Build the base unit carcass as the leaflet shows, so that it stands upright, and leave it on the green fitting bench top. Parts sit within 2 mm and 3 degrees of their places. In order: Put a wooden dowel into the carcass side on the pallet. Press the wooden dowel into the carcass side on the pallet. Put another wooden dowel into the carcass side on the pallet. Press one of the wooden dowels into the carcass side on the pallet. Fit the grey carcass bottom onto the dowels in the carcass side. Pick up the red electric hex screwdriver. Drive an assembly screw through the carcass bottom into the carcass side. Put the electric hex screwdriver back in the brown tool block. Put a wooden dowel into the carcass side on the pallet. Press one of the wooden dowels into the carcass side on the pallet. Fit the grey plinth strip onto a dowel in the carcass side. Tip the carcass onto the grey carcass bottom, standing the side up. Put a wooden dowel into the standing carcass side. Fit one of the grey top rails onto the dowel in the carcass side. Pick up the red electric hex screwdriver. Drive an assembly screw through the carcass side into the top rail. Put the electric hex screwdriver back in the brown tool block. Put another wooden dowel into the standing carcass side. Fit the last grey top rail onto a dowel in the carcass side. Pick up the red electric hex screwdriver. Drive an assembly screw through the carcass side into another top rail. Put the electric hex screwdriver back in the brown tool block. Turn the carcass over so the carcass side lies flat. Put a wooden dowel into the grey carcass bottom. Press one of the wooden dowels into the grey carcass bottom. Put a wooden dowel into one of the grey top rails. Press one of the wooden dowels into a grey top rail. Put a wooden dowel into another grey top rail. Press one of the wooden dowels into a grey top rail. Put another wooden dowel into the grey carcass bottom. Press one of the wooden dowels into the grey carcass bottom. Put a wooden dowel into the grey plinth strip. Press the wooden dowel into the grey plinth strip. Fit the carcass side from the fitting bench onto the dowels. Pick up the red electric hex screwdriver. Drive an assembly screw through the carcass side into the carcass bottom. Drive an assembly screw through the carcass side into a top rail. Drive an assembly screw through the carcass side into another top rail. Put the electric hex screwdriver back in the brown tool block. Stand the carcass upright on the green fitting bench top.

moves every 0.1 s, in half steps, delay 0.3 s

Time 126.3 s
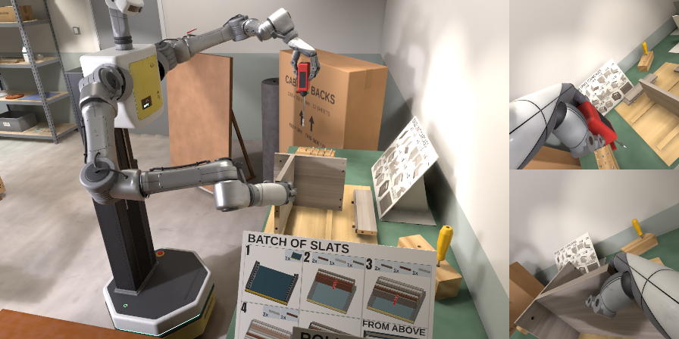C527 R515637497524537590597500474009t517539634i526564635m507564636r489564631e391612468 L546576611499600497408500538035t514476634i522424636m505424635r489431631e480537702

R494504493504500500500t505548470 Lt497449476
Rt505548470 Lt497449476
Rt505548470 Lt497449476
Rt505548470 Lt497449476
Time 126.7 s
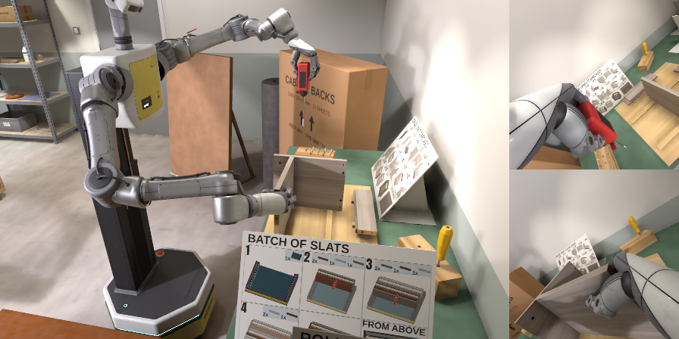C527 R515640494525531592597500474009t517539634i526564635m507564636r489565631e391616471 L546576611499600497408500538035t514476634i522424636m505424635r489431631e480537702

Rt505548470 L499498502497498501500t497449476
Rt505548470 L509508505492494510500t497449476r499500500
Rt505548470 L521520508484488519500t497449476
Rt505548470 L532530510479482526500t497449476
Rt505548470 L539538511475480531500t497449476r501500500
